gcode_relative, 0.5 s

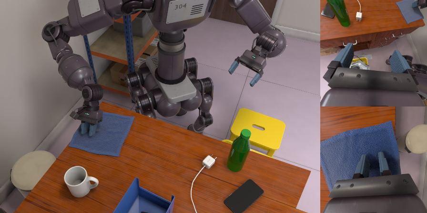R 446 -567 783, 42 -34 -84, -64 -77 -1, 26. L 558 88 980, 31 -75 -58, -92 -40 3, 94. Camera 1263 -556 1760, -63 25 -73, 37 93 0

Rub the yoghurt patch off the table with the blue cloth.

T1 G91 G1 X46.7 Y-20.4 Z0.7
T2 G91 G1 X-0.1 Y-0.2 Z0.0
